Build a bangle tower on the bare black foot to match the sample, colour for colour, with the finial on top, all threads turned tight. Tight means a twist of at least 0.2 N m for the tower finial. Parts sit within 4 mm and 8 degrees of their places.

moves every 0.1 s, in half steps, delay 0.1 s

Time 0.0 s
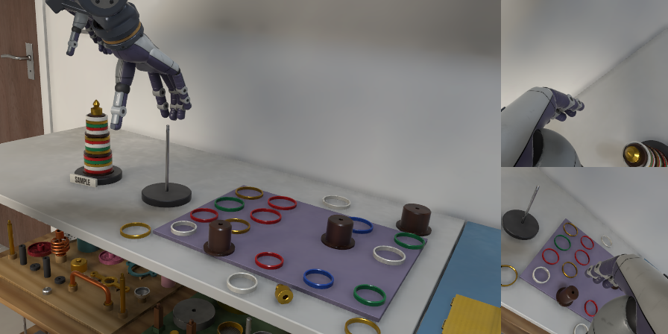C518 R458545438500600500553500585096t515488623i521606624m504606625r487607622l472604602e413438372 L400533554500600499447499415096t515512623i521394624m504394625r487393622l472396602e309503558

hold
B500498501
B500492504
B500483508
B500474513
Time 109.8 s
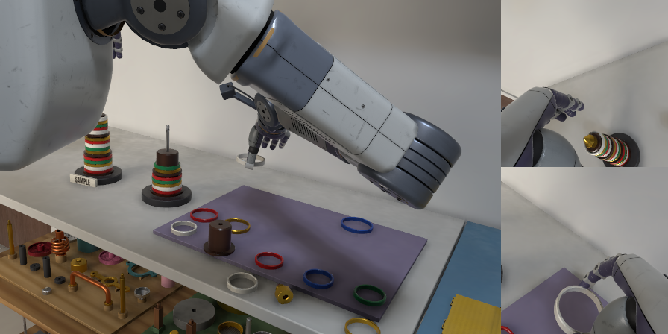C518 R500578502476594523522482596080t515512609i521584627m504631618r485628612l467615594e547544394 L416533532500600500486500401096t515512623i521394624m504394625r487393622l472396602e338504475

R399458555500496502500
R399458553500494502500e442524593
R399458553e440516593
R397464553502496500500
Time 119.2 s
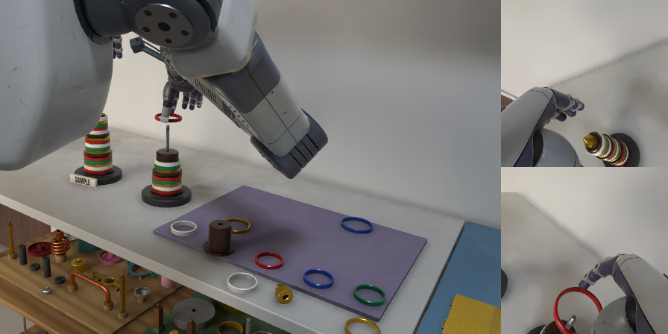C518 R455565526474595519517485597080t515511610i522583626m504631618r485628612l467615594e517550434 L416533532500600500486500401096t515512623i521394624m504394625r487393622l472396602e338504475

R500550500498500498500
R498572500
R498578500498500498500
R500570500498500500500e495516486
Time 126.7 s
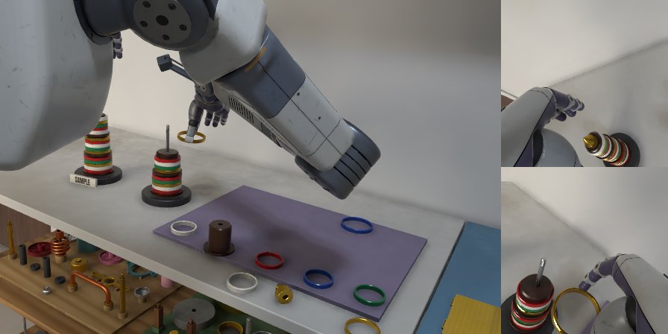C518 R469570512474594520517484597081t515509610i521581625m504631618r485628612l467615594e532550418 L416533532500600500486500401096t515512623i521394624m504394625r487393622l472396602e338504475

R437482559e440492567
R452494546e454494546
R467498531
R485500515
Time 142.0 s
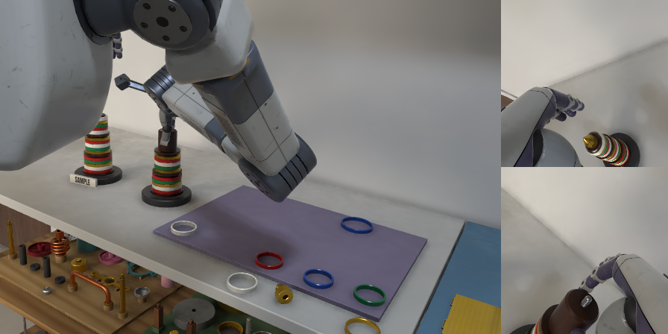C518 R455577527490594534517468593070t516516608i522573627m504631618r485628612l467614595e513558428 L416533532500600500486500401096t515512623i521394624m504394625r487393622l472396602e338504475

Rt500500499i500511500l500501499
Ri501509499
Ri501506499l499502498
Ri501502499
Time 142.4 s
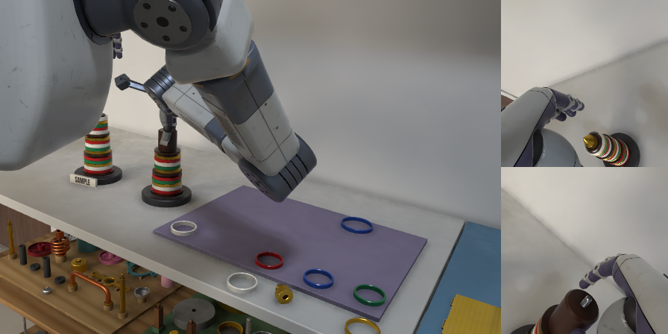C518 R455577527490594534517468593078t516516607i522587627m504631618r485628612l468613596e513558428 L416533532500600500486500401096t515512623i521394624m504394625r487393622l472396602e338504475

Rt500500501
Rl499503497
hold
hold
R524496498
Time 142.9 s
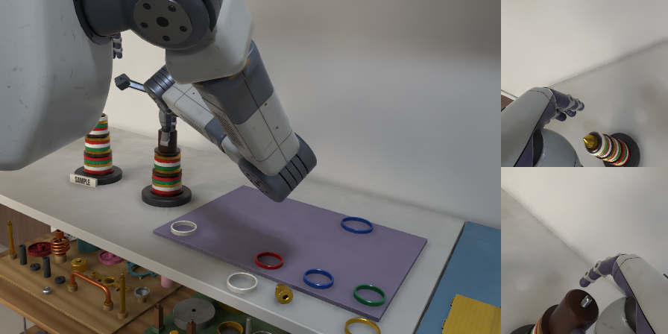C518 R455577527490594534517468593079t516516608i522588626m504631618r485628612l467613596e513558428 L416533532500600500486500401096t515512623i521394624m504394625r487393622l472396602e338504475

R549494490498500500500
R567502470498498502500
R565520443496496502500i499501500
R547542418494494501500i499501499
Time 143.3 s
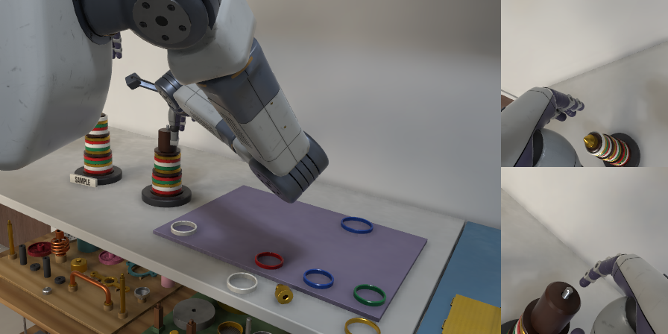C518 R465577523490594533516469594078t516516608i522588626m504631618r485628612l467613596e522557421 L416533533500600499486500401096t515512623i521394624m504394625r487393622l472396602e338504475

R524556404494494501500
R509566398494492501500e543510417
R507570398494492501500e541504417
R509570398492492503500e537500417
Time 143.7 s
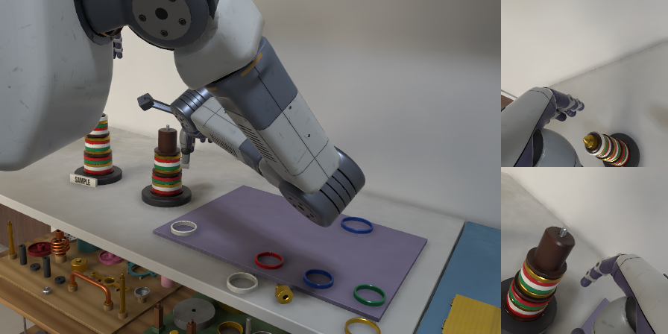C518 R469588504487595529512473595079t516516608i521589626m504631618r485628612l467613596e531559404 L416533532500600500486500401096t515512623i521394624m504394625r487393622l472396602e338504475

R509568398492494503500e531498416
R509564402494494501500e529494422
R508558412494494501500
R506546434
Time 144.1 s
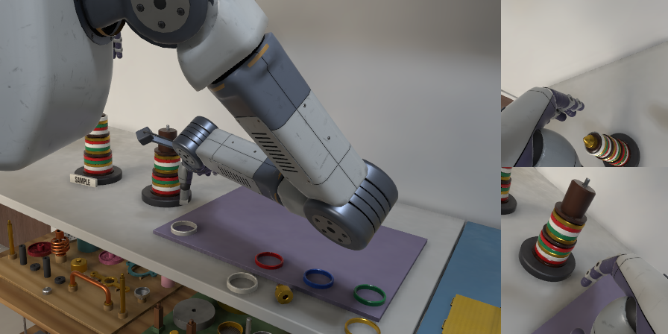C518 R471601485485596524508477597079t516516608i521589625m504631618r485628612l467614596e537558389 L416533532500600500486500401096t515512623i521394624m504394625r487393622l472396602e338504475

R504532456496496502500
R502516478
hold
hold
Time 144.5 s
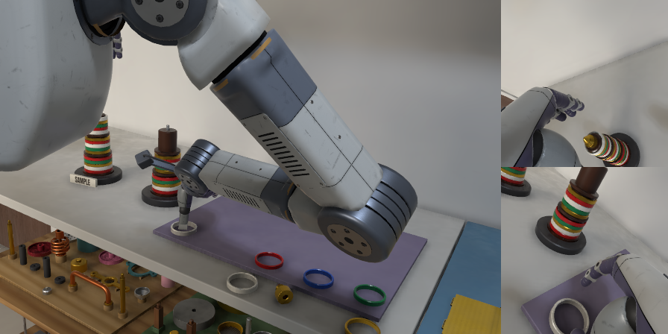C518 R472607477484596522506479598079t516516608i521589625m504631618r485628612l467614596e538557384 L416533532500600500486500401096t515512623i521394624m504394625r487393622l472396602e338504475

hold
R498516500
R498534500500502498500
R498540500
R500534500
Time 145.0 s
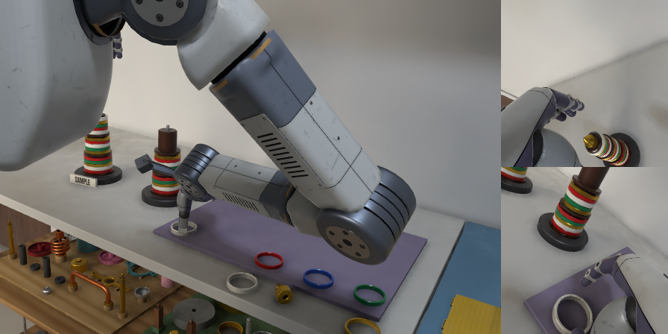C518 R472611477484596522507479598079t516516608i521589625m504631618r485628612l467614595e536560383 L416533532500600500486500401096t515512623i521394624m504394625r487393622l472396602e338504475

hold
R500508500
hold
hold
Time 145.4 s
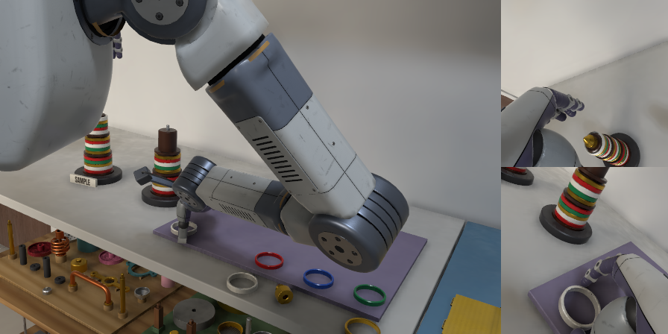C518 R472614477485596522507479598079t516516608i521589625m504631618r485628612l467614595e535560383 L416533532500600500486500401096t515512623i521394624m504394625r487393622l472396602e338504475

hold
Ri500490500
hold
Ri500490500
Ri500490499
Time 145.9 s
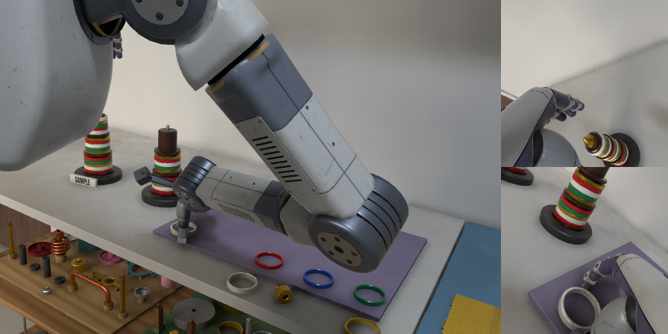C518 R472614477485596522507479597075t516516608i521582626m504631618r485628612l467614595e535560383 L416533532500600500486500401096t515512623i521394624m504394625r487393622l472396602e338504475

Ri499490499
hold
Rt500501499i499493499
R500502500500500500500
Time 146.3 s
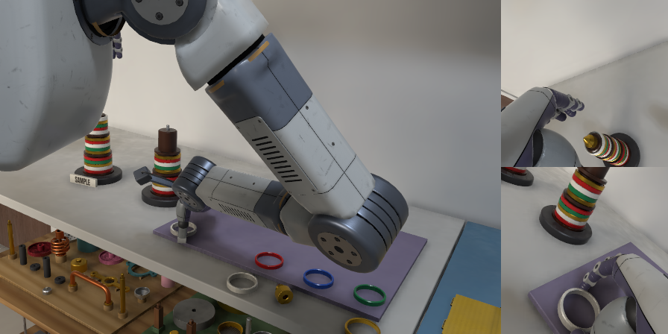C518 R472614477485596522507479597075t516515608i521580625m504631618r485628612l467614595e535560383 L416533532500600500486500401096t515512623i521394624m504394625r487393622l472396602e338504475

hold
Ri500493500
hold
hold
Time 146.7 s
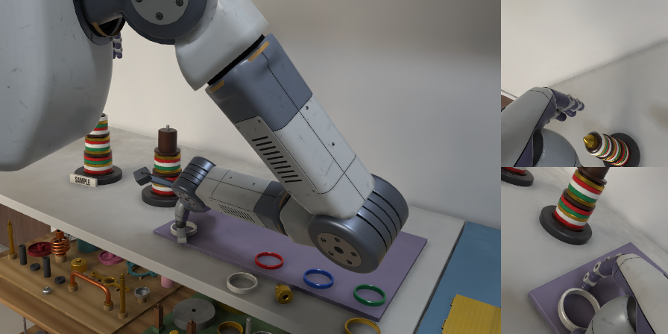C518 R472614477484596523507478597074t516516607i521580625m504631618r485628612l467615595e535560383 L416533532500600500486500401096t515512623i521394624m504394625r487393622l472396602e338504475

hold
R500482502
R497460508
R489430531
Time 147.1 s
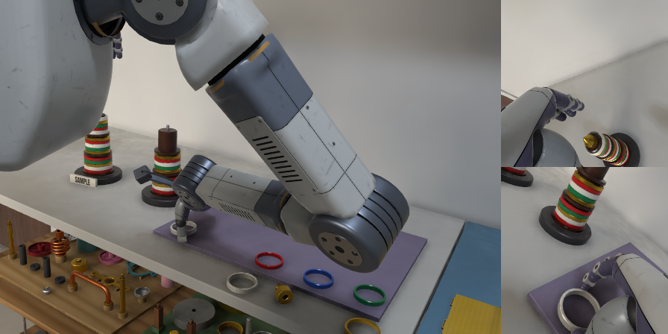C518 R472612477485596522507479597074t516516608i521579626m504631618r485628612l467615595e535560383 L416533532500600500486500401096t515512623i521394624m504394625r487393622l472396602e338504475

R483416553500502500500e497494562
R476408566500504500500e487498577
R474408570500506500500e479500582
R474408572500506500500e472498586
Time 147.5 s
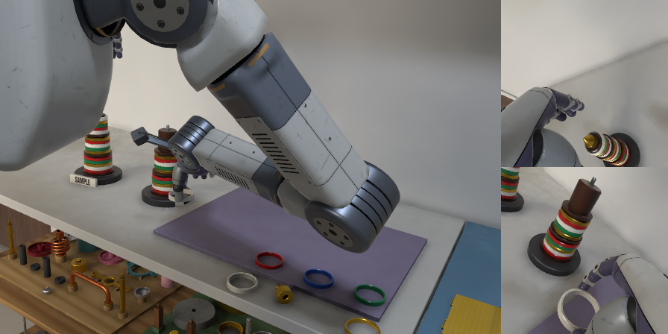C518 R468594489485596523509478597074t516515608i521579626m504631618r485628612l467615595e534559397 L416533532500600500486500401096t515512623i521394624m504394625r487393622l472396602e338504475

R476408572i499494499
R476408570500504500500
R476408572500504500500
R473416580500506500500
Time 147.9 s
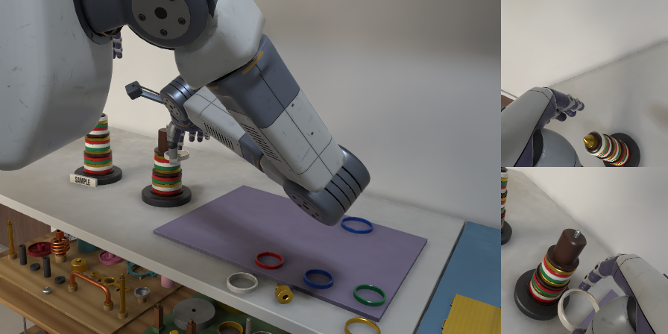C518 R463576503486596523512479597074t516515608i521579625m504631618r485628612l467615594e527557414 L416533532500600500486500401096t515512623i521394624m504394625r487393622l472396602e338504475

R470430586
R468454590
R470474588502502500500e454476568
R476490570
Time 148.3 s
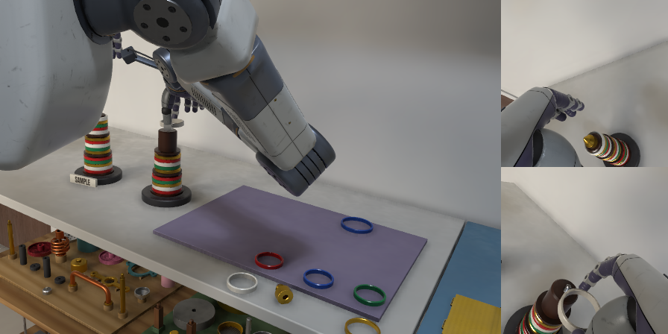C518 R458566517486596523514479597075t516515608i521579625m504631618r485628612l467615594e519554427 L416533532500600500486500401096t515512623i521394624m504394625r487393622l472396602e338504475

R484498549
R492500523
hold
R502500500
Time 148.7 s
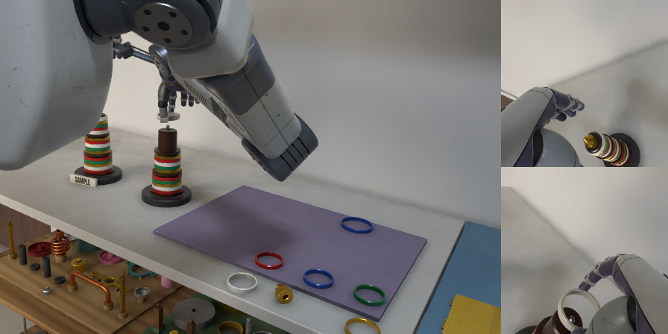C518 R455565526486596523515479597075t516515608i521579625m504631618r485628612l467615594e513551434 L416533532500600500486500401096t515512623i521394624m504394625r487393622l472396602e338504475

hold
hold
hold
R500520500499500506500
R500540498499500510500
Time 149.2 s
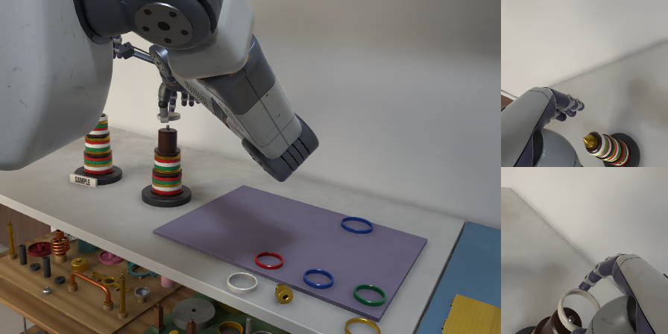C518 R455565526486596524515478596075t516515608i521579625m504631618r485628612l467615594e514552434 L416533532500600500486500401096t515512623i521394624m504394625r487393622l472396602e338504475

R500550498499500510500
R500544498
R500550500
R498560500
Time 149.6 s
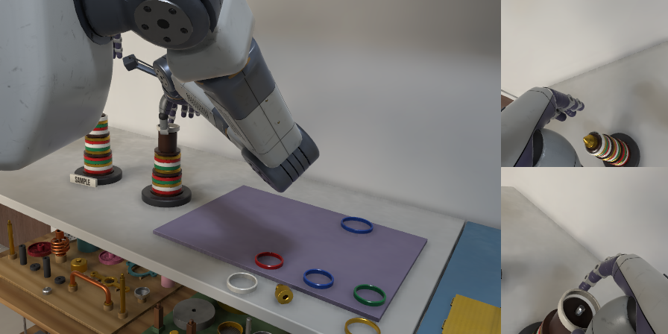C518 R455573526481595524516479597075t516515608i521579625m504631618r485628612l467615594e514555430 L416533532500600500486500401096t515512623i521394624m504394625r487393622l472396602e338504475

R498556500
R500542500
R502522500
hold
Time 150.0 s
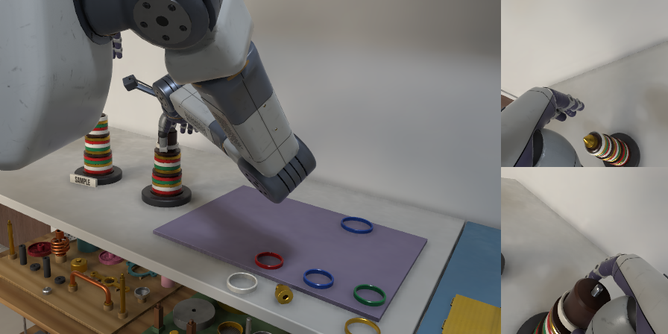C518 R454583526481595523516479597075t516515608i521579625m504631618r485628612l467615594e512558427 L416533532500600500486500401096t515512623i521394624m504394625r487393622l472396602e338504475

hold
hold
Rt500501500i500510500
R500502500t500501500
Rt500499500i499510500
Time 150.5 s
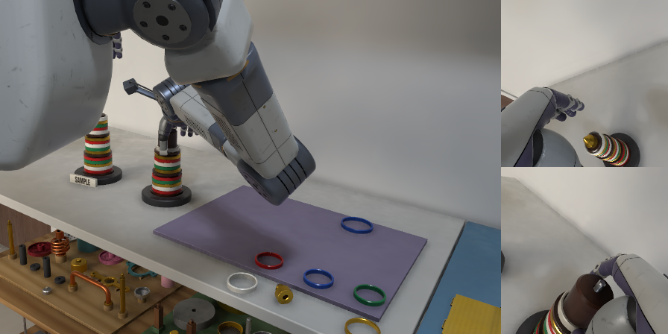C518 R454584526481595524516479597075t516516608i521581625m504631618r485628612l467615594e512559427 L416533532500600500486500401096t515512623i521394624m504394625r487393622l472396602e338504475

Rt500499500i500504500
Ri500499500
hold
hold
Ri500499500
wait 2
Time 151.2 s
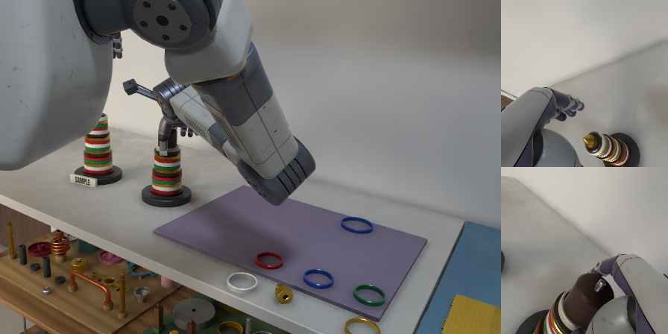C518 R455585526481595524516479597079t516515608i521588625m504631618r485628612l467615594e512559427 L416533532500600500486500401096t515512623i521394624m504394625r487393622l472396602e338504475

R524494498
R551490492e543486486
R580490477
R592496458502498500500
R588510431502498498500
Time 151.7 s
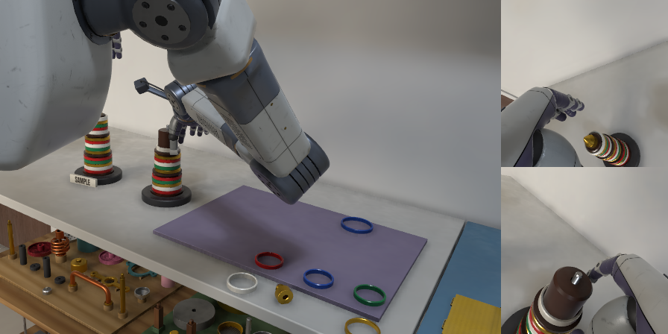C518 R465583523481595524516479597079t516515608i521588625m504631618r485628612l467615594e523556421 L416533533500600499486500401096t515512623i521394624m504394625r487393622l472396602e338504475

R576524410
R565532399500498498500
R563534399500496498500
R563534401500496498500e569464398
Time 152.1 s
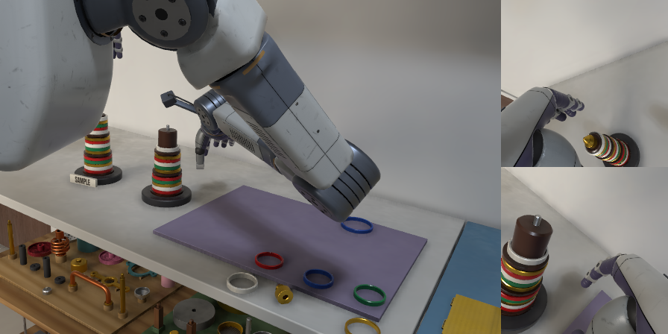C518 R480587506482595525514478596079t516515608i521588625m504631618r485628612l467615594e537555401 L416533532500600500486500401096t515512623i521394624m504394625r487393622l472396602e338504475

R565536399500496498500e565454397
R565534399e559446401
R563534399500498498500e553440402
R563534401500498498500
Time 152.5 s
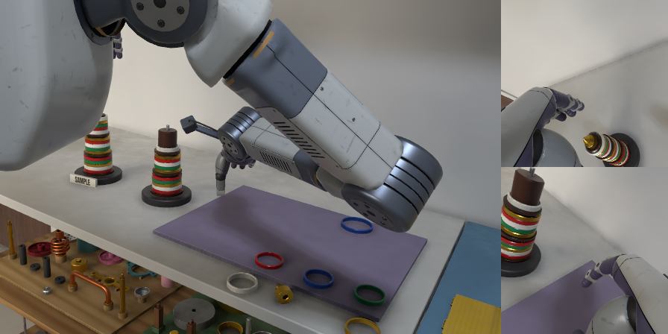C518 R493594486483595525512477597079t516515608i521588626m504631618r485628612l467615594e549545381 L416533532500600500486500401096t515512623i521394624m504394625r487393622l472396602e338504475

R563536399502498498500
R565536399500498498500
R563534401500496498500
R560532407500496498500
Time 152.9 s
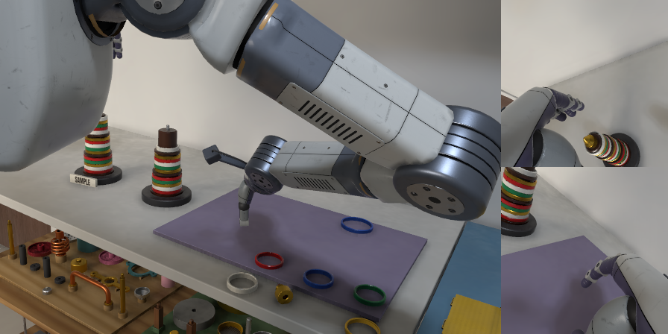C518 R505601467484595526510476596079t516515608i521588626m504631618r485628612l467615594e556530364 L416533532500600500486500401096t515512623i521394624m504394625r487393622l472396602e338504475

R552530414
R542524431500498498500
R528516452
R516510475
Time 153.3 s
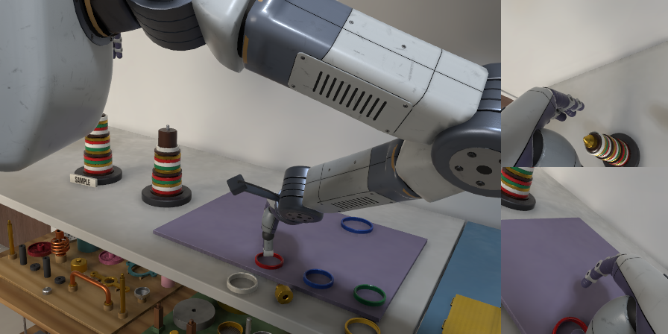C518 R514605453484595526508475596079t516515608i521588626m504631618r485628612l467615594e556523356 L416533532500600500486500401096t515512623i521394624m504394625r487393622l472396602e338504475

hold
hold
hold
hold
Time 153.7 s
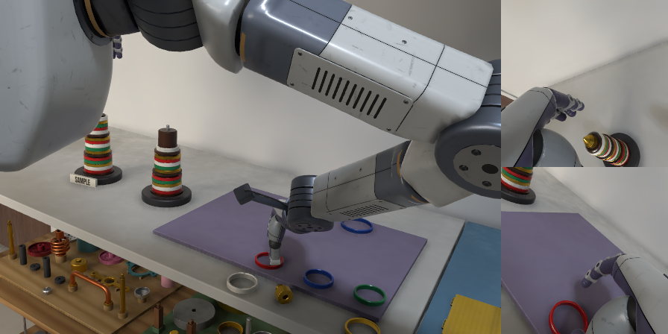C518 R516606450484595526508475596079t516515608i521588626m504631618r485628612l467615594e555522353 L416533532500600500486500401096t515512623i521394624m504394625r487393622l472396602e338504475

R498518498
R498534498
R498540498
R498532500
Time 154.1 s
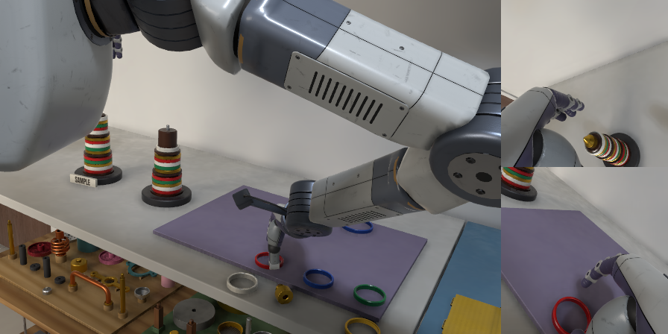C518 R516610449484595526508475597079t516515608i521588626m504631618r485628612l467615594e554525352 L416533532500600500486500401096t515512623i521394624m504394625r487393622l472396602e338504475

R500520500
hold
R500502500498500500500
hold
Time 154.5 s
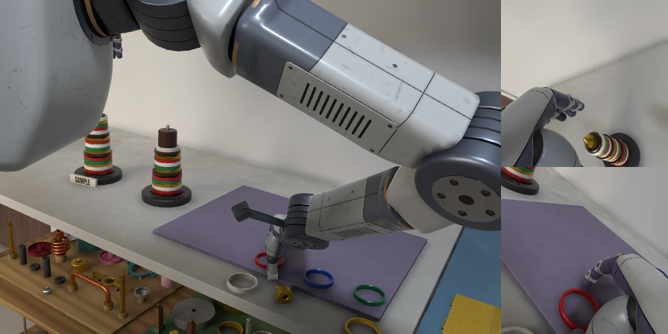C518 R516614449484595526508475596079t516515608i521588626m504631618r485628612l467615594e552529351 L416533532500600500486500401096t515512623i521394624m504394625r487393622l472396602e338504475

R500502500
hold
Ri501490500
hold
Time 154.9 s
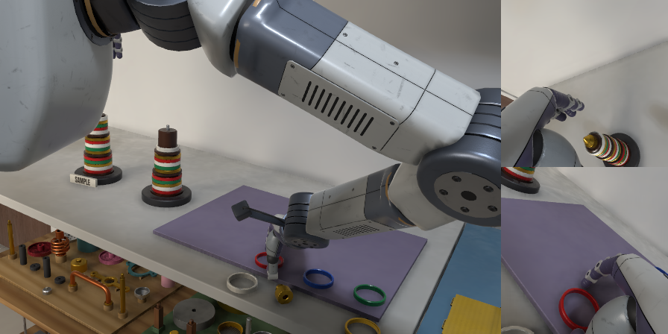C518 R516614449484596525508476597079t516516608i521587626m504631618r485628612l467615594e553529352 L416533532500600500486500401096t515512623i521394624m504394625r487393622l472396602e338504475

Ri501491500
Ri500492500
Ri500491499
Ri499492499
Rt500501500i499493499
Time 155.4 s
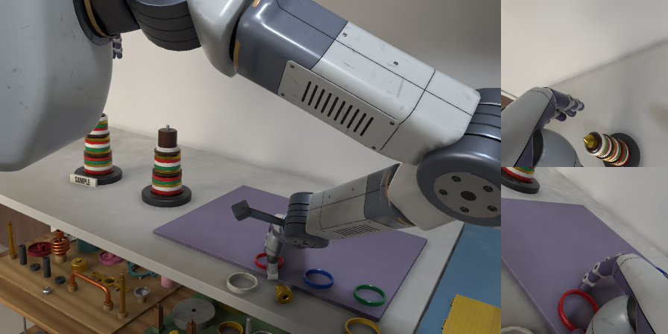C518 R516614449484596525508476597075t516515608i522579626m504631618r485628612l467615594e553529352 L416533532500600500486500401096t515512623i521394624m504394625r487393622l472396602e338504475

hold
hold
hold
R498482502
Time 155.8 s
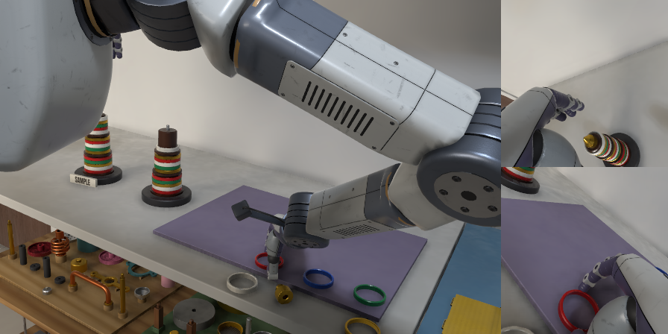C518 R516614449484596525508476597075t516515608i521579626m504631618r485628612l467615594e553529352 L416533532500600500486500401096t515512623i521394624m504394625r487393622l472396602e338504475

R491462511e519468516
R471446538502502500500e522476542
R450442562e517500560
R439440579500504500500
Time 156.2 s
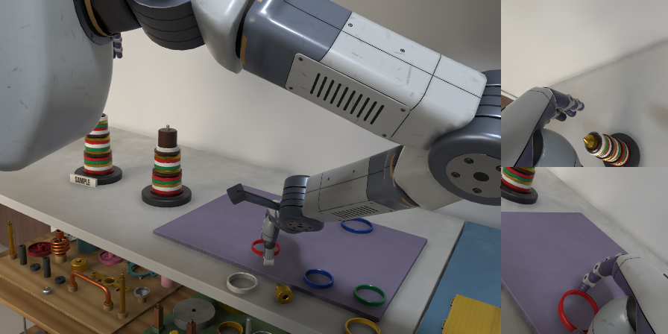C518 R511605455484595526509475596075t516515608i521579626m504631618r485628612l467615594e556525359 L416533532500600500486500401096t515512623i521394624m504394625r487393622l472396602e338504475

R435442583
R433444582500502500500
R433442582502502500500
R433442582
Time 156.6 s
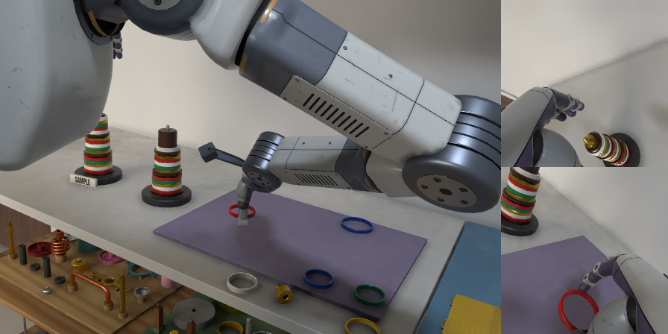C518 R498594472485595526511475596075t516515608i521579626m504631618r485628612l467615594e553537371 L416533532500600500486500401096t515512623i521394624m504394625r487393622l472396602e338504475

R433442582500504500500
R432442584
R432442584500504500500
R435442583
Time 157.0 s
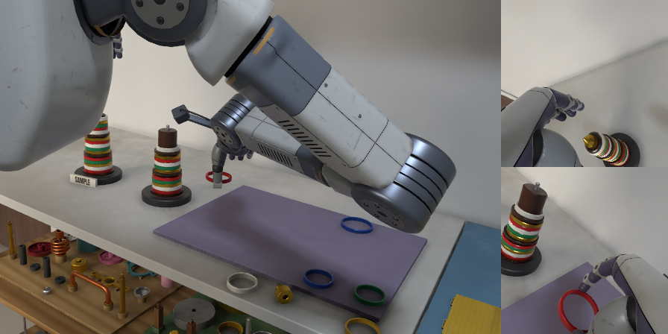C518 R487584486486595526513475596075t516515608i521579626m504631618r485628612l467615594e547547384 L416533532500600500486500401096t515512623i521394624m504394625r487393622l472396602e338504475

R435442583502504500500e440534609
R435444583
R433444582502504500500
R430450584
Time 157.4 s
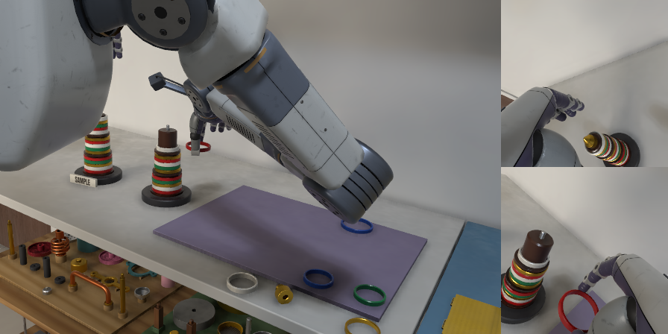C518 R472572504486595527515475596075t516515608i521579626m504631618r485628612l467615594e532555410 L416533532500600500486500401096t515512623i521394624m504394625r487393622l472396602e338504475

R430456586
R434472585
R439484577
R453496558
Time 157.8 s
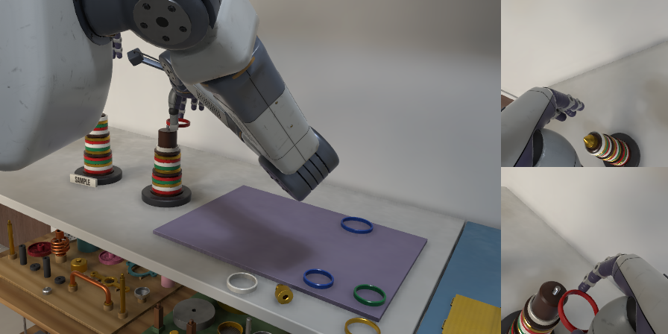C518 R459565520486595527516475596075t516515608i521579626m504631618r485628612l467615594e517555428 L416533532500600500486500401096t515512623i521394624m504394625r487393622l472396602e338504475

R466498539
R484500521
R495500508502502500500e497494508
hold
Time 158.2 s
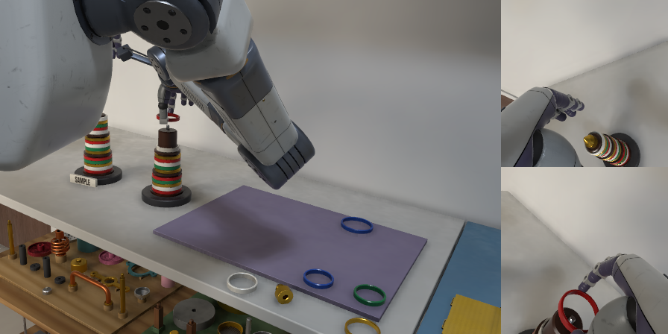C518 R454565526486595527516475595075t516515608i521579626m504631618r485628612l467615594e512554433 L416533532500600500486500401096t515512623i521394624m504394625r487393622l472396602e338504475

R502500500
hold
R500508500496500498500
R500524498492500495500
